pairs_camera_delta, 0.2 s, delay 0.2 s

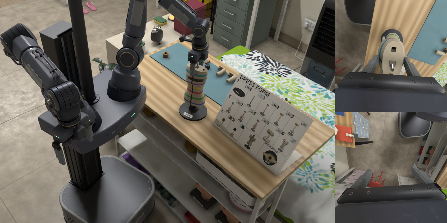R -292 120 1165, -3 73 68, 56 -55 62, 110. L 140 -202 1758, -2 74 67, 56 -55 62, 68. Base. Camera 1320, 3 -73 -68

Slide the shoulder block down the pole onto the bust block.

L: position x=-1 y=+13 z=+12 grip=+15 | base forward=+0 left=+0 turn_left=+0.0
